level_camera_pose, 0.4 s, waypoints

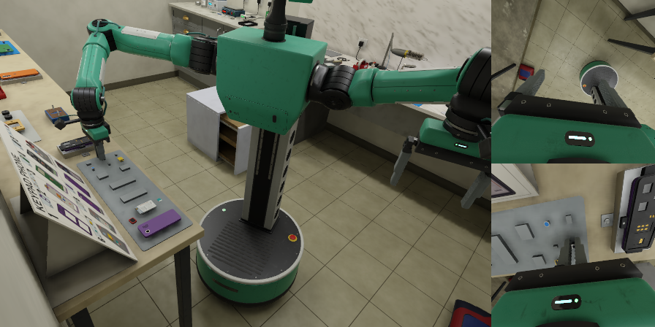R -448 635 872, 1 100 0, -69 0 72, 8. L 366 330 422, 0 100 0, -90 0 43, 110. Base. Camera 1521, 5 58 81, 100 -9 0
R388659468501600500431500572008 L592583355500600500410500543110 B500500500

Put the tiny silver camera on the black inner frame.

R381649469498600497431501573007
